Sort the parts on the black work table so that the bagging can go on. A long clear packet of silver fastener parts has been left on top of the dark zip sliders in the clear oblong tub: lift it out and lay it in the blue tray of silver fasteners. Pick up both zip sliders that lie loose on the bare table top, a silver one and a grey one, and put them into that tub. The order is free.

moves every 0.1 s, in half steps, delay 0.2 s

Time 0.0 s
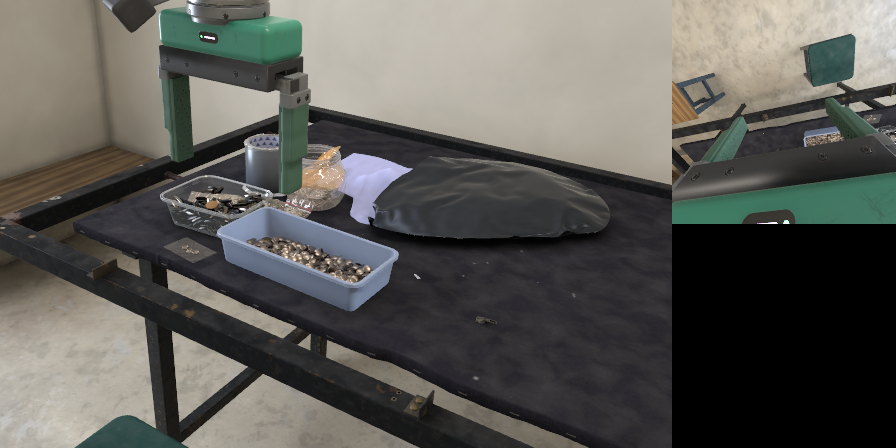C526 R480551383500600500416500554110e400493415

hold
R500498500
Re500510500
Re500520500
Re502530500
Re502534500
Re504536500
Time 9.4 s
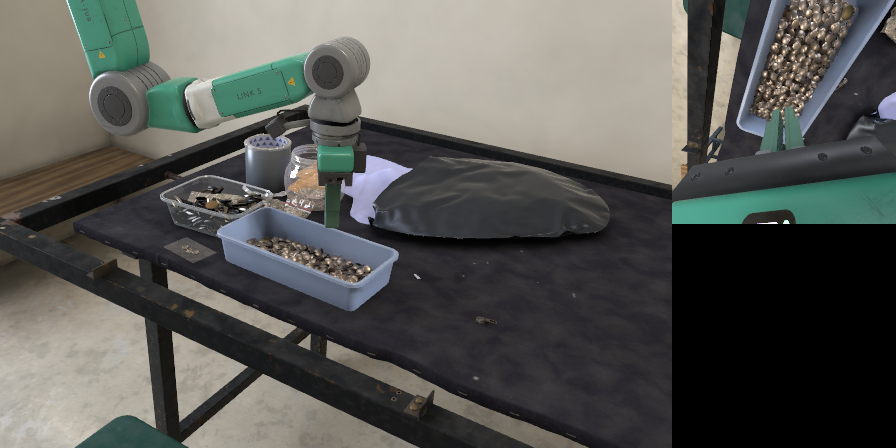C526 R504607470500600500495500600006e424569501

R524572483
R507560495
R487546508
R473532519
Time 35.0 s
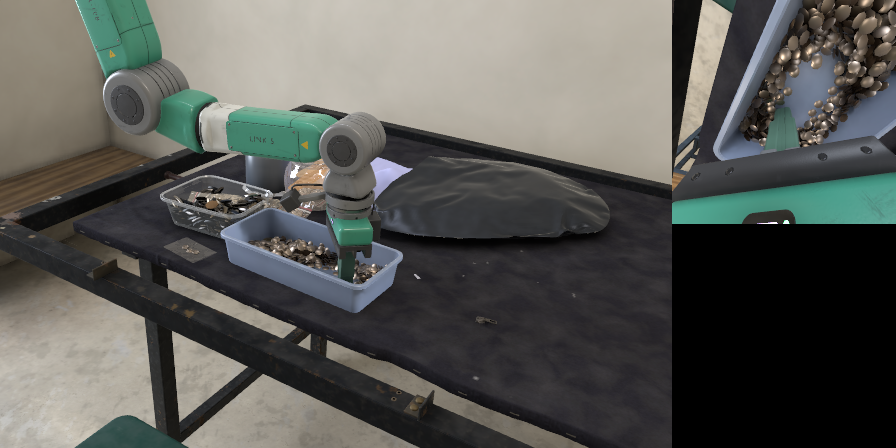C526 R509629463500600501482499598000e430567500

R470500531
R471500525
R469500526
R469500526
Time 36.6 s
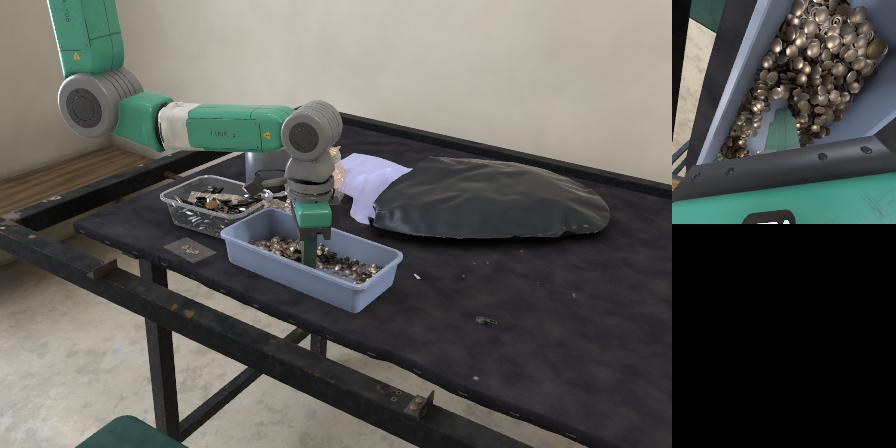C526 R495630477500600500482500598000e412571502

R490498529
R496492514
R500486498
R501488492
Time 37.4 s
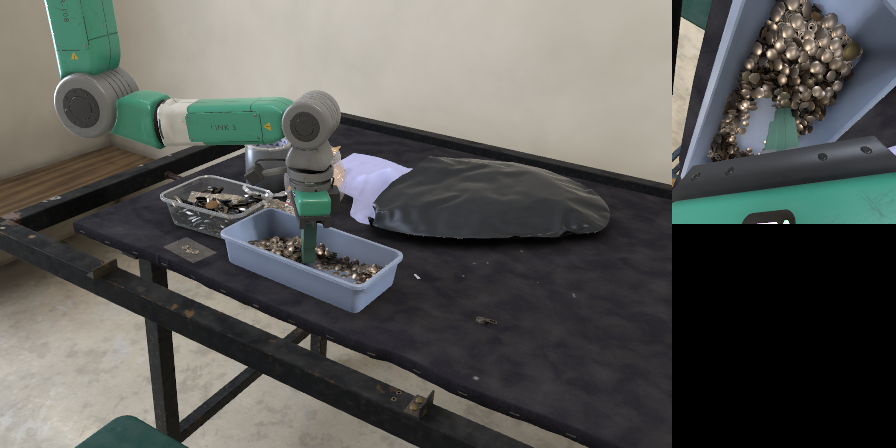C526 R494627482500600500482500598000e410571502

hold
R500478500
R500454500
R500428500500502500500
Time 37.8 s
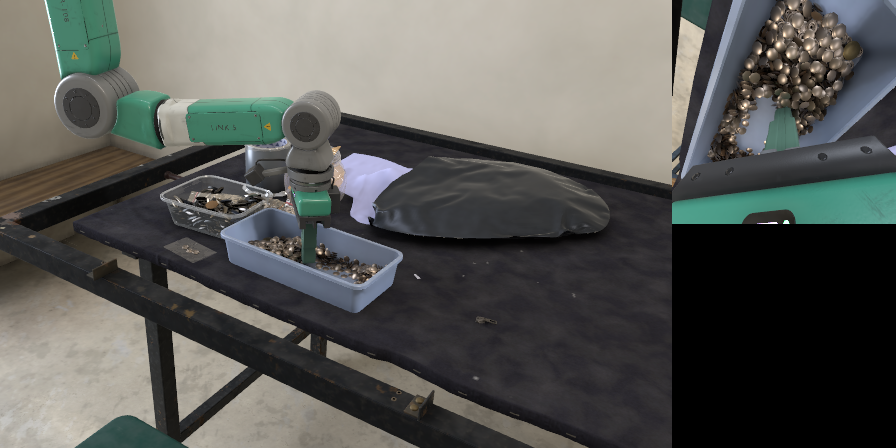C526 R494627482500600500482500598000e410571502

R495418505500504502500
R477424525500508502500
R454444547500512500540
R434472564500514500500e435500508
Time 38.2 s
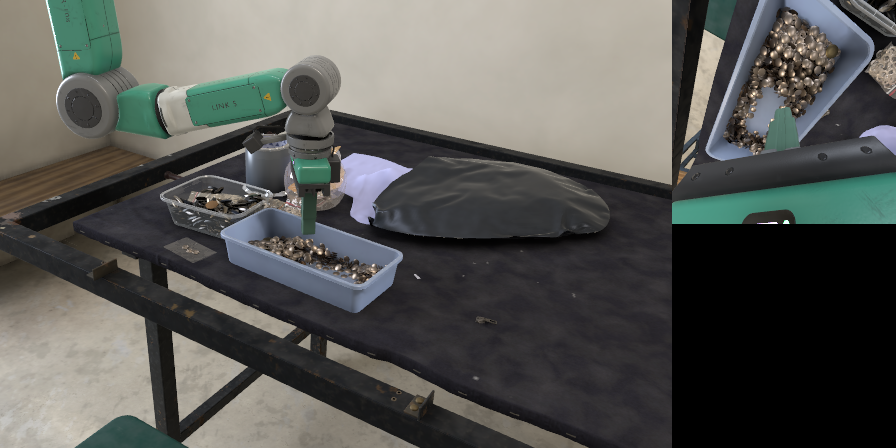C526 R494615482500600500483500599000e411571502

R426488574500514502500
R424498577502514502500
R422500577502512502500
R420502577502512500500
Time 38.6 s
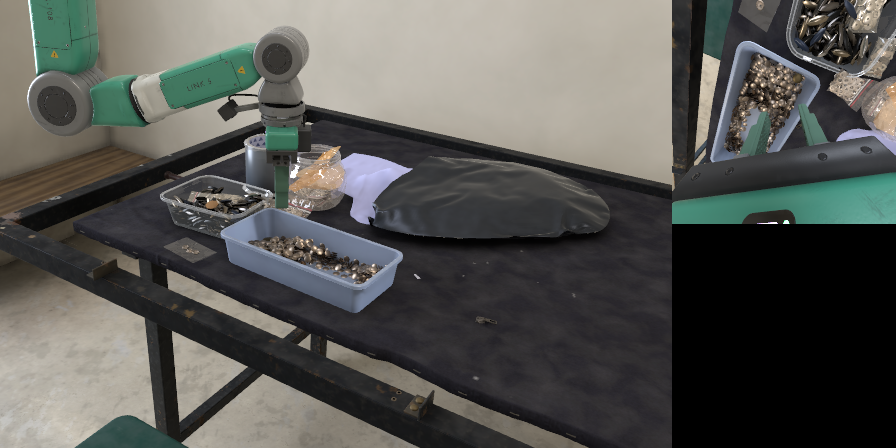C526 R481606495500600499494501600040e399571504

R424500577502512500500
R426500574500512500500
R431500570500512502500
R440500559502510502500
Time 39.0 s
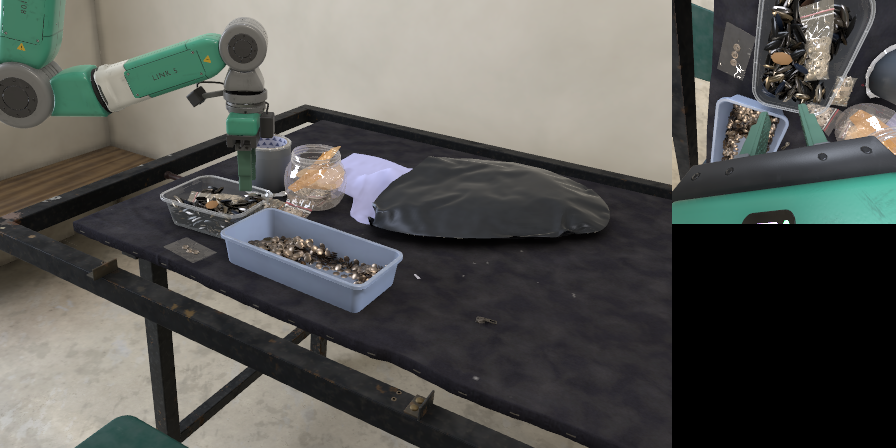C526 R465606511500600500503500600040e382568503

R449500552502508500500
R459500541502506500500e463484504
R468500532500506500500
R484500518
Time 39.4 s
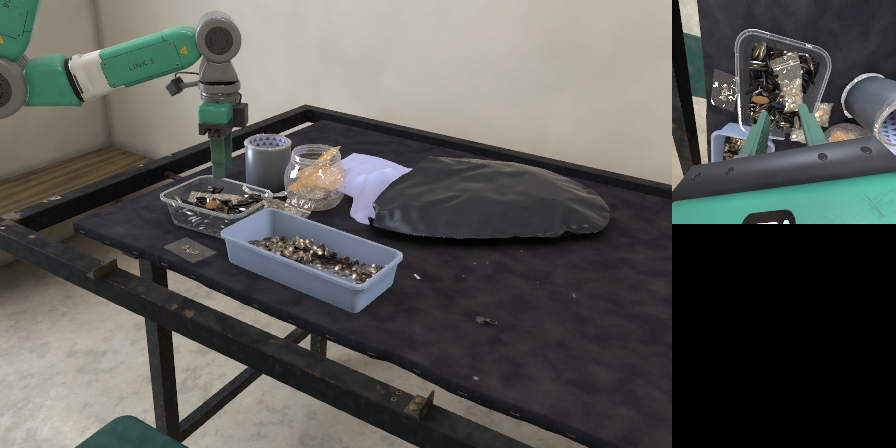C526 R454606521500600500509500600040e371564502

hold
hold
hold
hold
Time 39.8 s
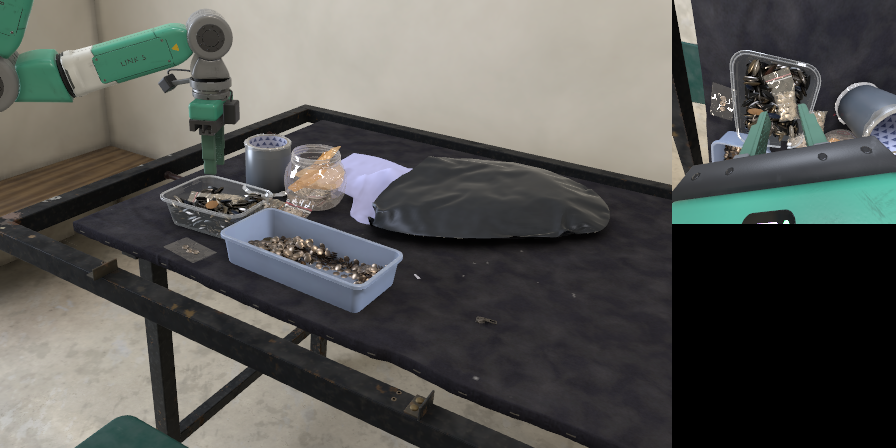C526 R450606525500600500512500599040e368562503

hold
hold
hold
hold
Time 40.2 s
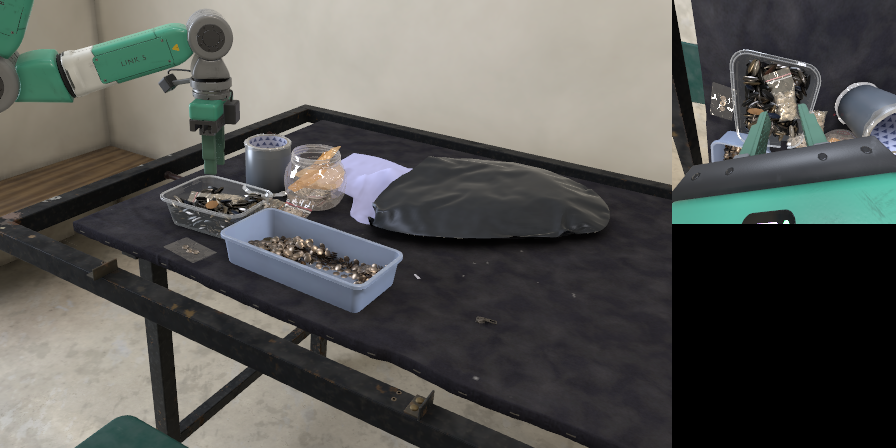C526 R450606525500600500511500599040e368562503

R502522502500498500497
R502546502500496500500
R502556500500496500497
R502548500
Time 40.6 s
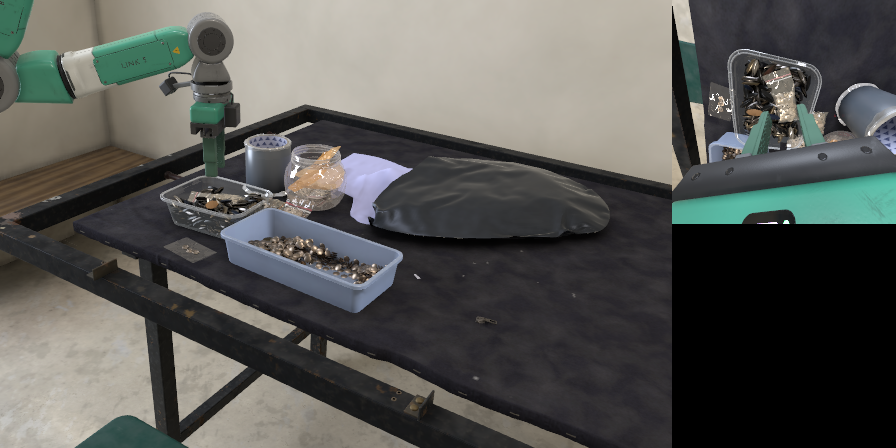C526 R450608526500600500511500599037e368562503

R502538500502500500497
R500526502
R500516500500500500497
R500510500
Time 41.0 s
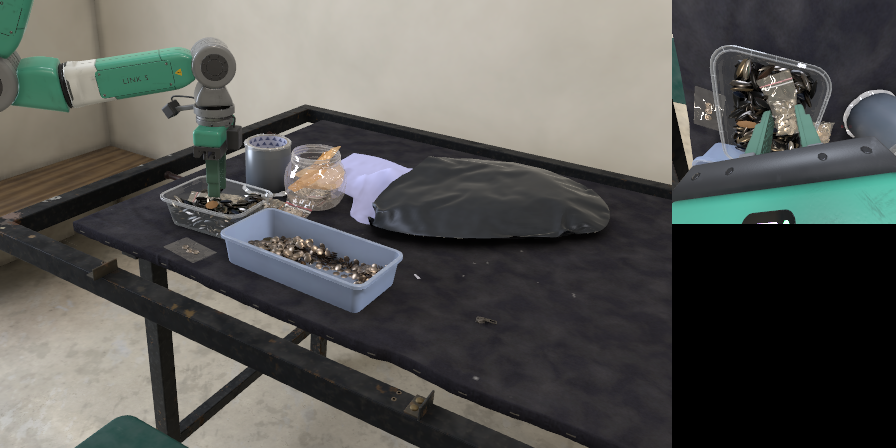C526 R451618526499600500510500600031e368562502

R500504500500500500497
hold
R500502502500500500497
hold
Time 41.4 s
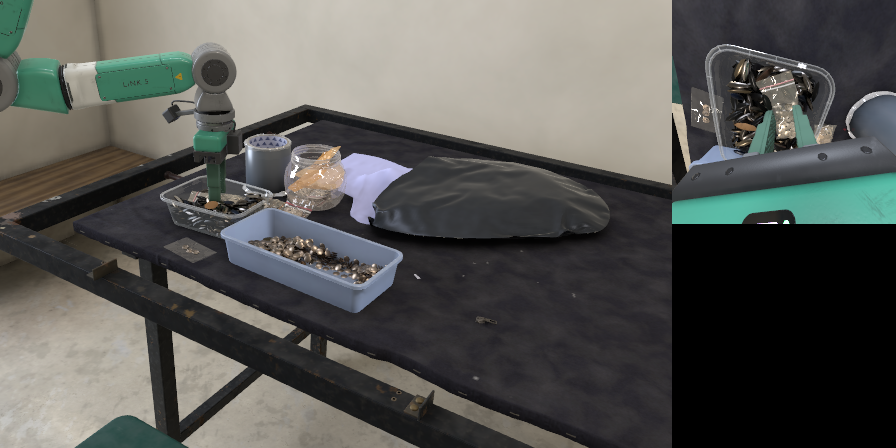C526 R451620526499600500510500600025e368562502

R500502500500500500497
hold
R500500500502500500497
hold
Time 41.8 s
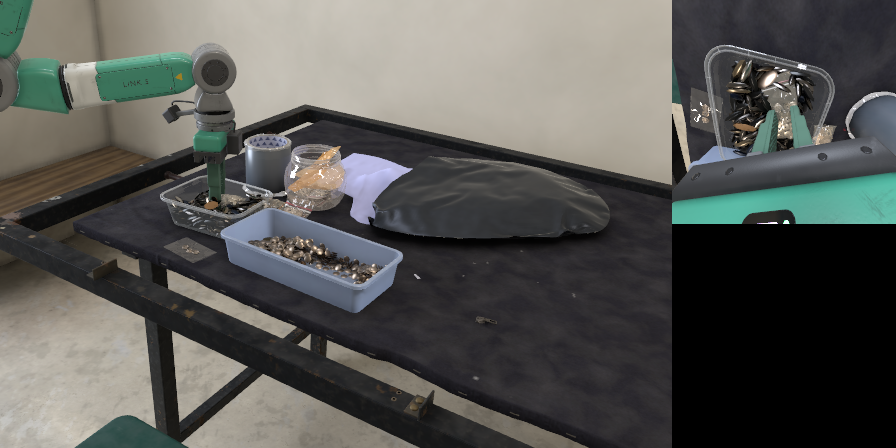C526 R451620526499600500509500600019e368562502

R500502500500500498497
hold
R500500500500500500497
hold
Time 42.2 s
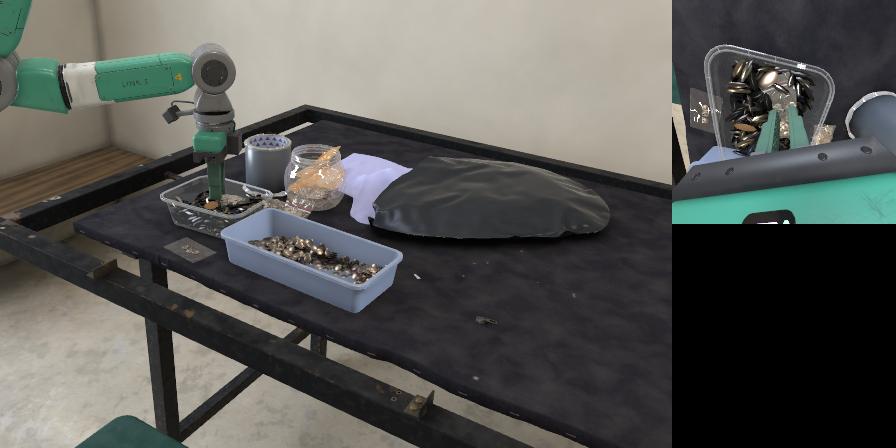C526 R451620526500600500510500600014e367562502

R500500500500500500497
hold
R500502500500500500497
hold
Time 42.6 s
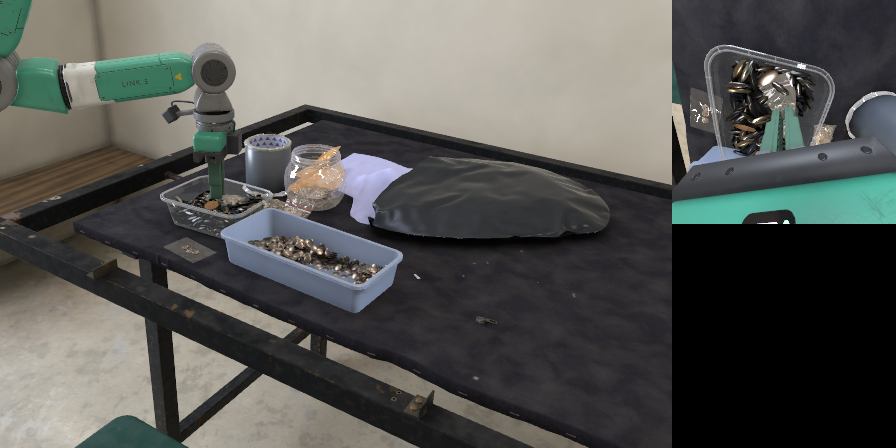C526 R450620526500600500510500600006e367562502

hold
hold
R500482500
R500462498500500500507
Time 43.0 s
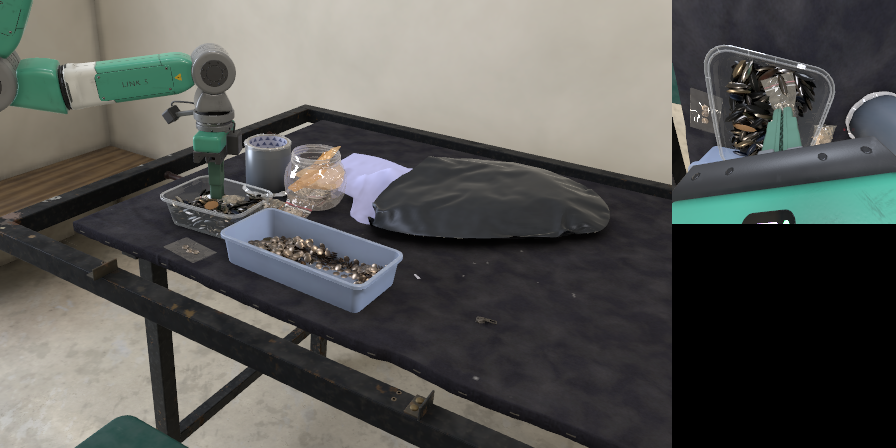C526 R451620526500600500510500600002e367562502

R505438495500502500500
R514426486500504500500
R539440461500506500500
R562466435500508502500
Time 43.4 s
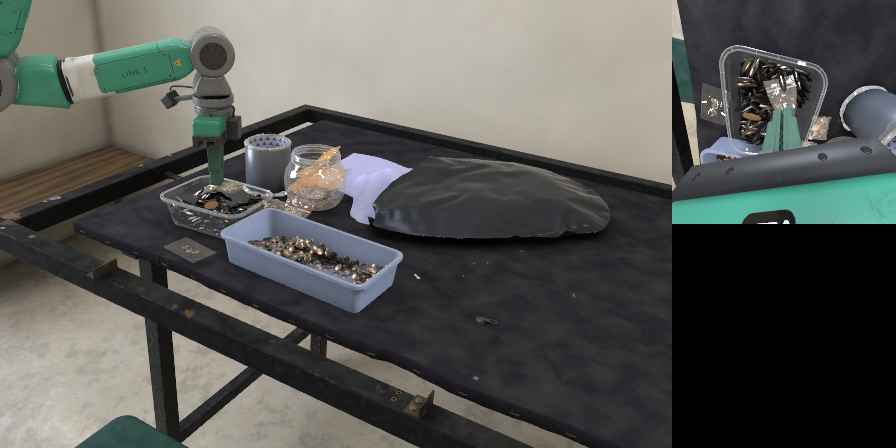C526 R451611525500600500510500599002e368562502

R579488419500510502500
R581498415500510500500
R579504413498510500500
R579504413498510500500
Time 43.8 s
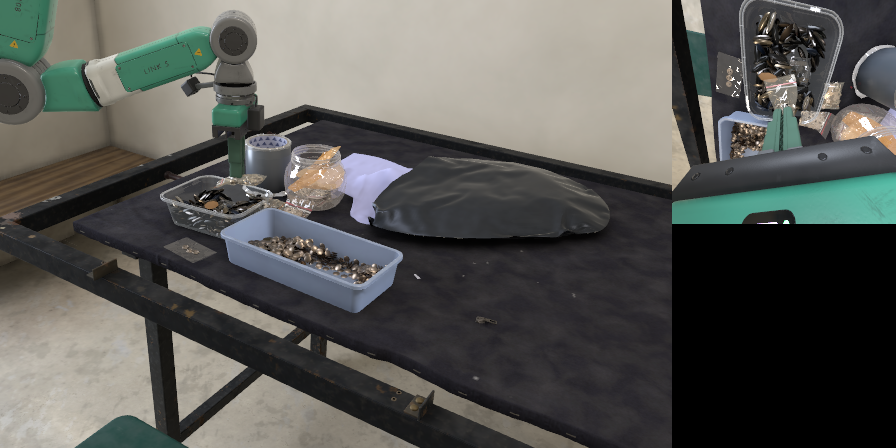C526 R464605512499600501516499599002e378566504

R579504415498512500500
R581504415498512498500
R579504417498510498500
R572504422498508498500
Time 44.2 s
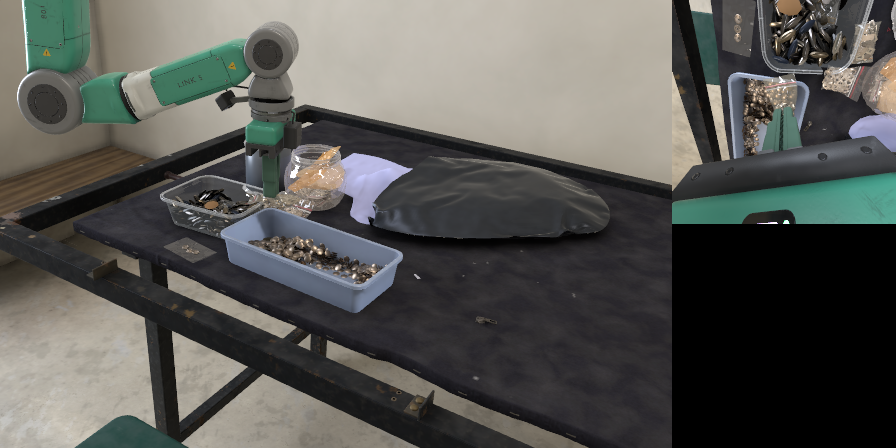C526 R480606495499600501524500597002e395570504

R565504429500508500500
R556504440498508500500
R546502453498506500500
R533502464498504500500
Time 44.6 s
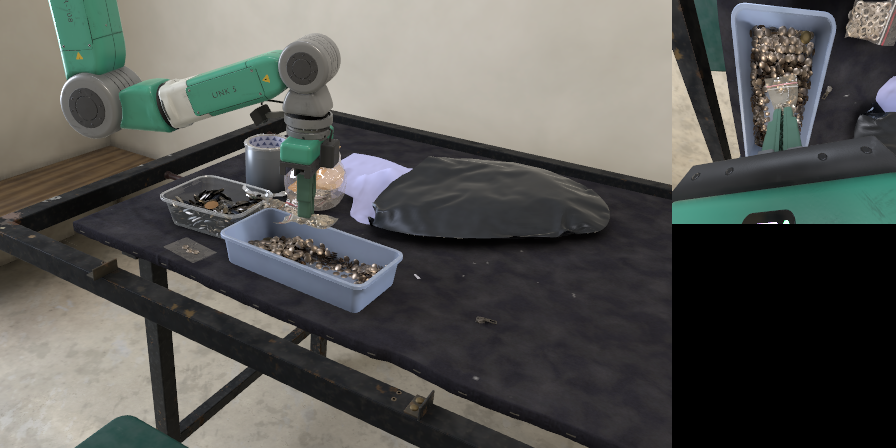C526 R494607479499600501529499596002e412571503

R519502480
hold
R500500500
hold
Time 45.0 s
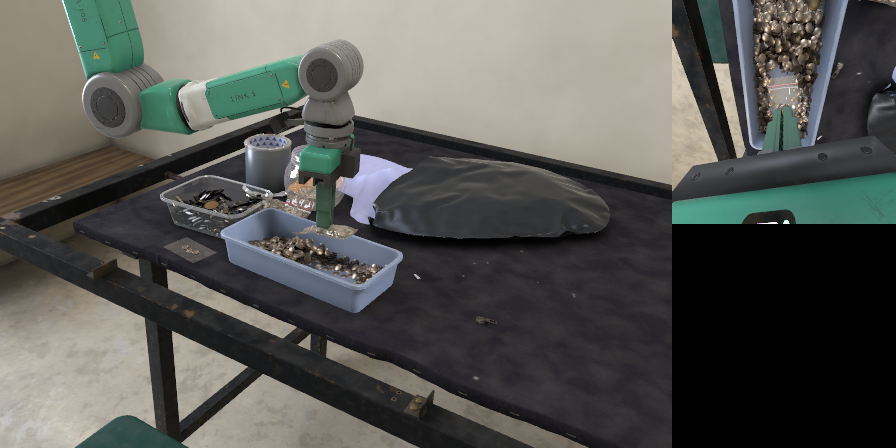C526 R500607473499600500532500595002e421569501

hold
hold
hold
hold
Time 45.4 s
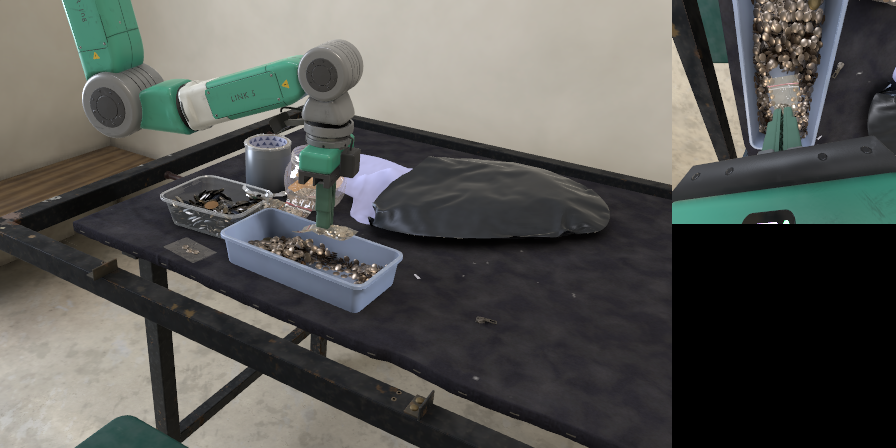C526 R500607473499600500532500595002e421569501

hold
R502522496500506498500
R507544493500510498500
R505558495500512500500
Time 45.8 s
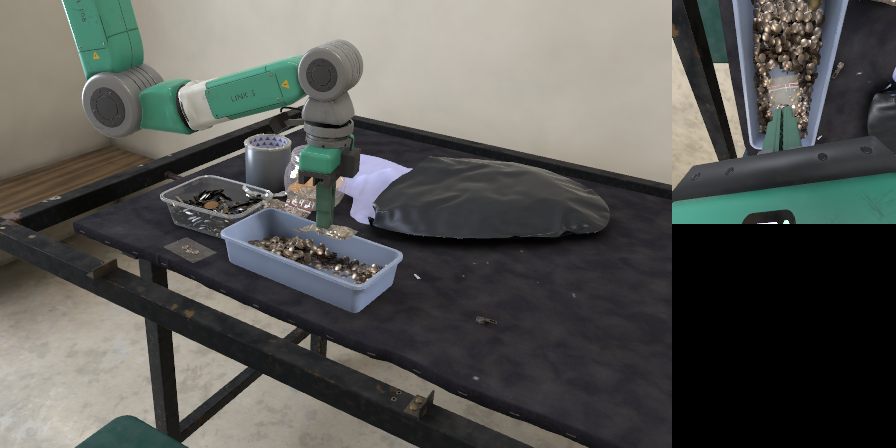C526 R500607473500600500532500595002e421569501

R504554497500508500500
R500546498
R500538500
R500528500
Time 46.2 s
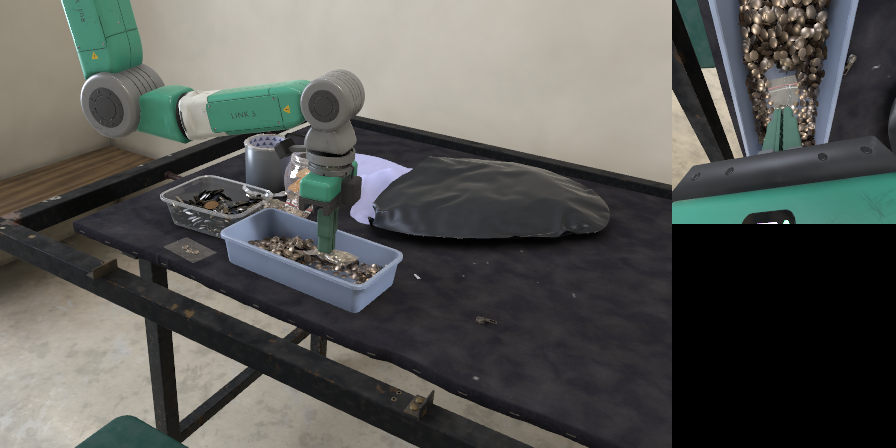C526 R501618472499600500538500592002e421570501

R500520500
R500516500
R500512500
R500508500
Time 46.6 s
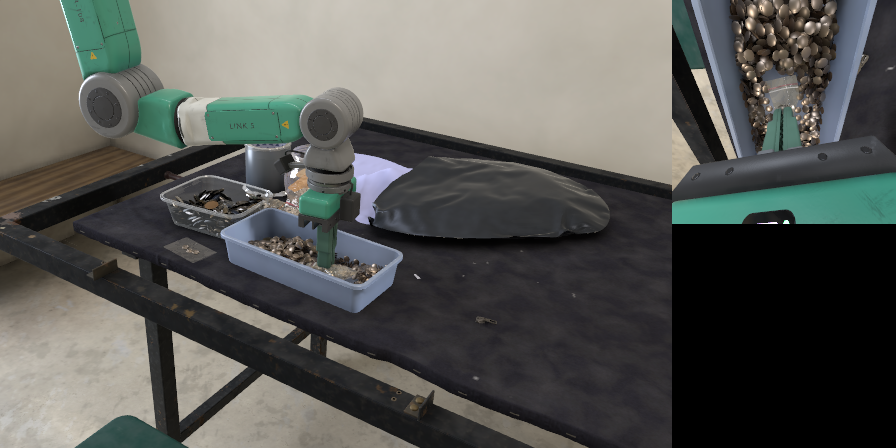C526 R501624472500600500538500592002e420570501

R500506500500500500514
hold
hold
hold
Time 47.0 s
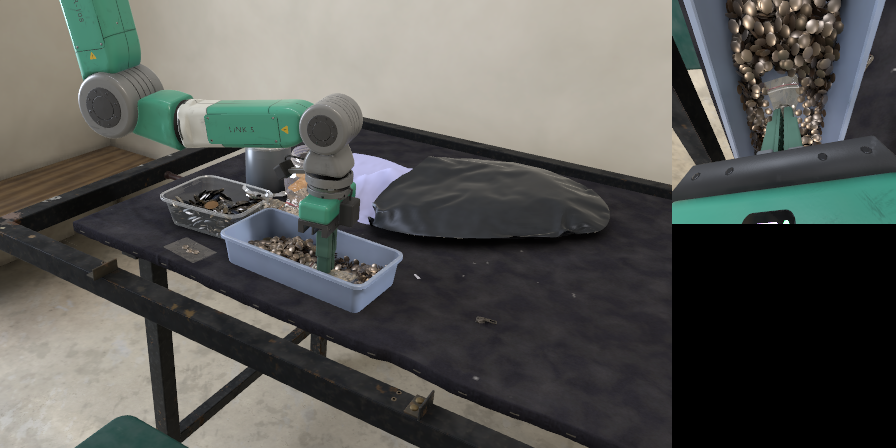C526 R501626472500600500538500592014e420570501

hold
hold
hold
hold
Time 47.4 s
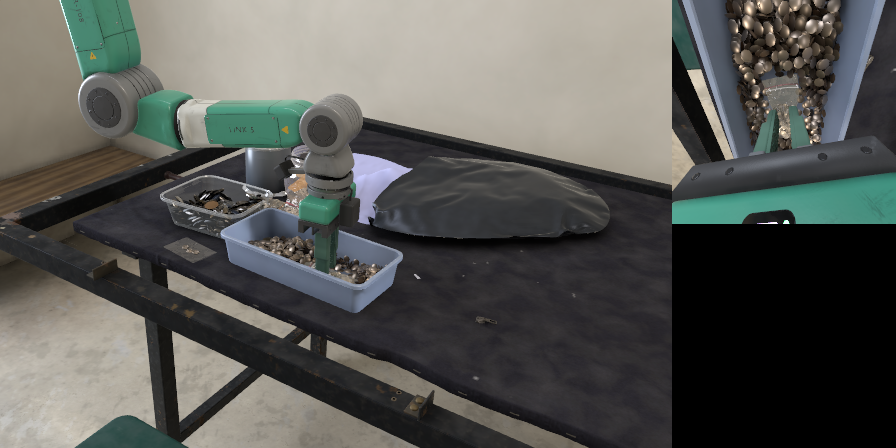C526 R501626472500600500538500592016e420570501

hold
R500476500
R500450500500502500500
R501428504500512500500
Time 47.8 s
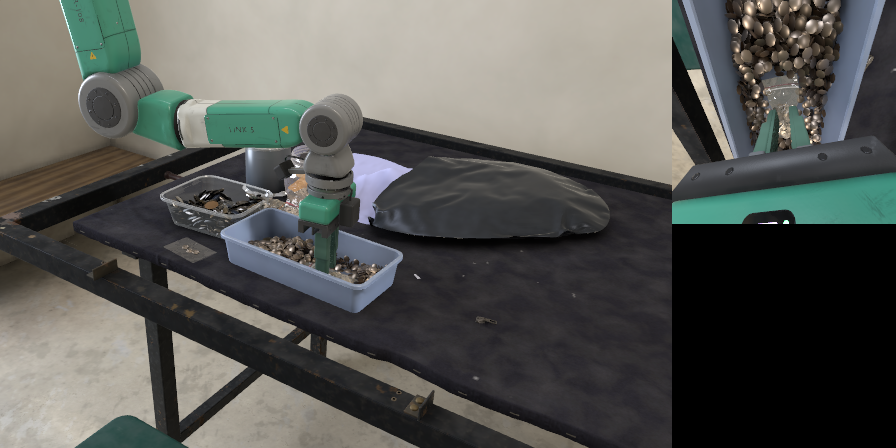C526 R501626472500600500538500592016e420570501

R502424514500524500505
R503444539500532500500
R504472565500538500500
R504494581500540502500
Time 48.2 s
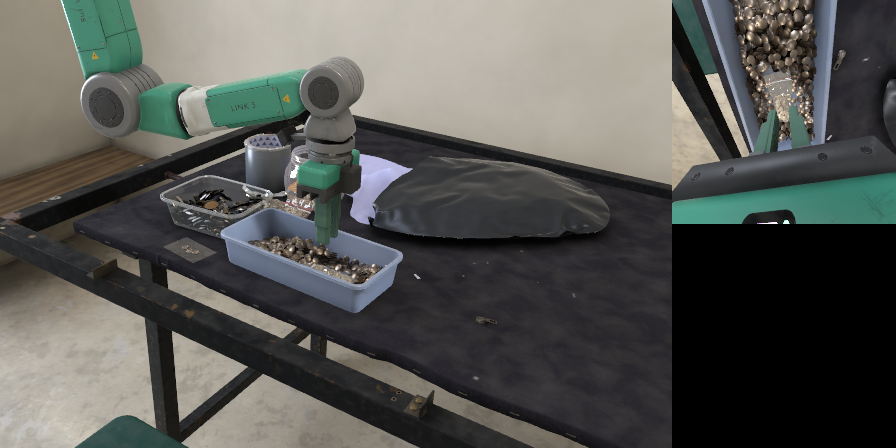C526 R501611474500600500548500588016e421570502

R504506583500540502500
R506508579502538500500
R503508573502534498500
R503506561500528500500
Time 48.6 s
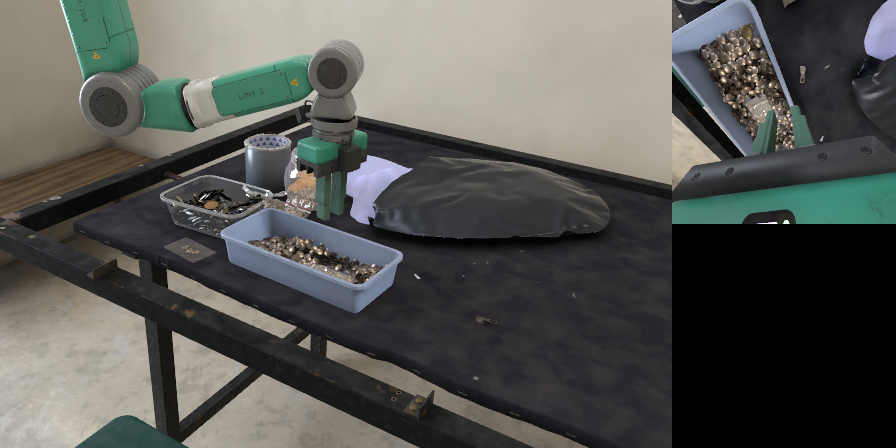C526 R502610490500600500570501571021e419570503

R503506545500520500500
R503502525502512500500
hold
R500500500
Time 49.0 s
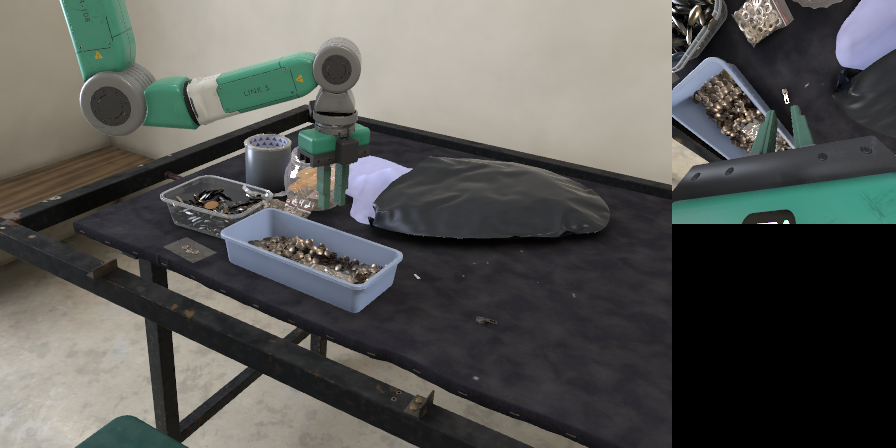C526 R503611501500600500582500557021e418570505

hold
hold
hold
hold
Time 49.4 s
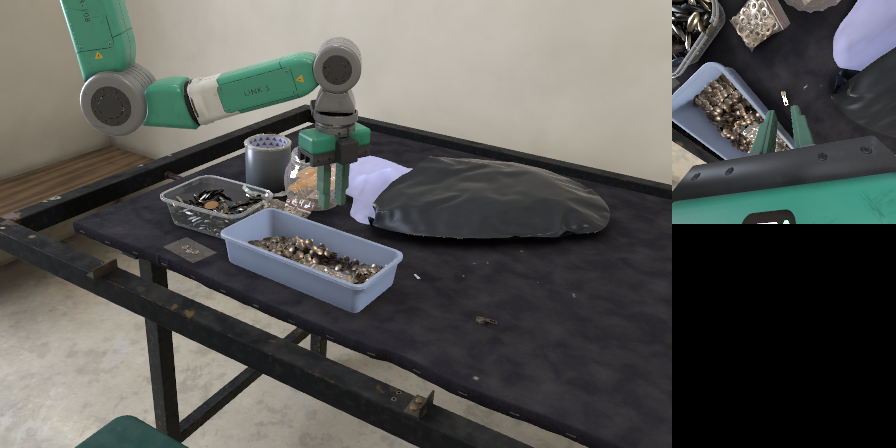C526 R503611502500600501583500556021e418570505

hold
hold
R500534500500498500500
R500568500
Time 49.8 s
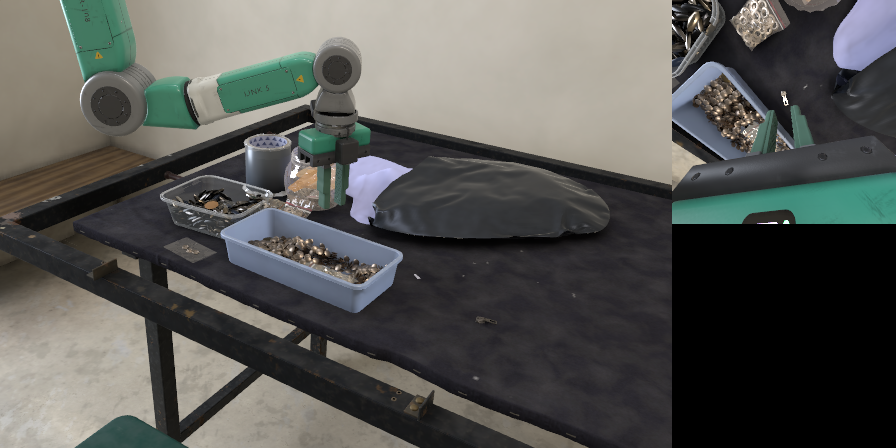C526 R503611501500600501583500556021e418570505

R498580500500496500500
R500568500
R500552500
R500534500
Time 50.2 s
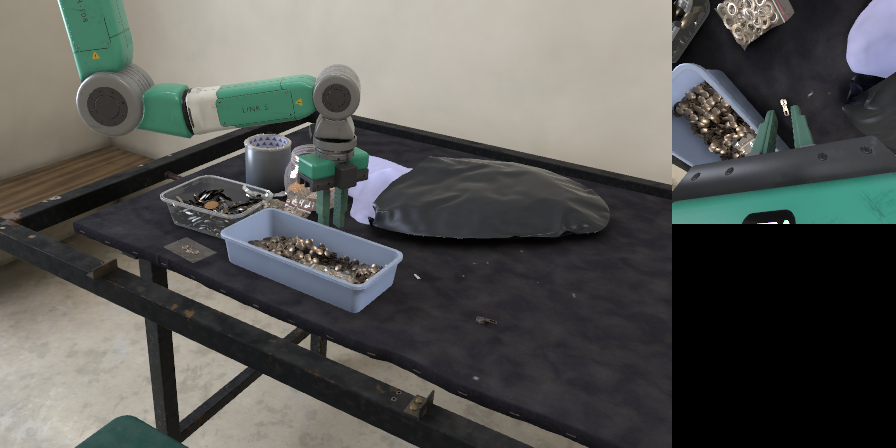C526 R503623501499600501582500558021e417570505

R500518500
hold
R500502500
R500502500500500500479
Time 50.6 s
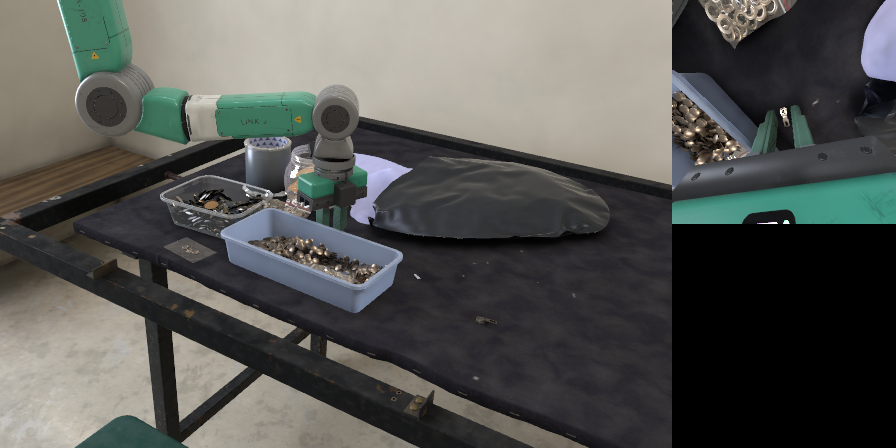C526 R503630501500600501581500558021e416570505

hold
hold
hold
hold
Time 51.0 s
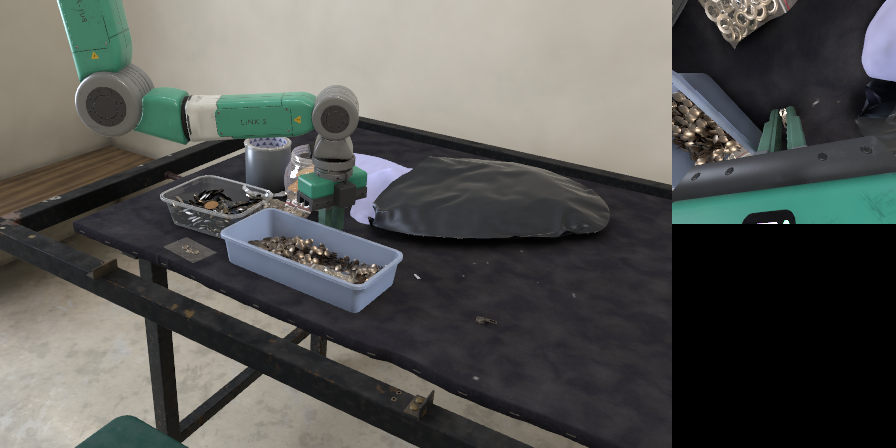C526 R503630501500600501581500558009e416570505

hold
R500474500500500500507
R500444500
R500416500500496500500
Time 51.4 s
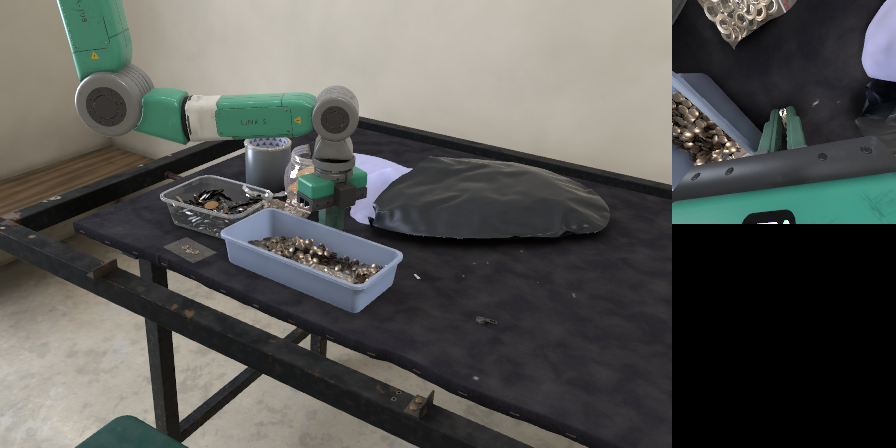C526 R503630501500600501581500558009e416570505

R494406503500490500500
R468418518500486500500
R437444535500484502500
R410476545500484502500
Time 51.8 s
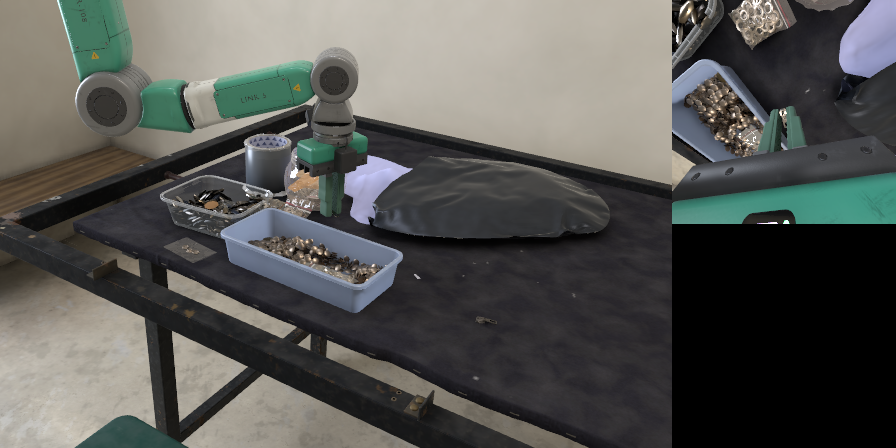C526 R502613502501600501579499561009e416570505

R403496550500484502500e411500499
R397508554500482502500
R396510556500482502500
R399508552500482502500
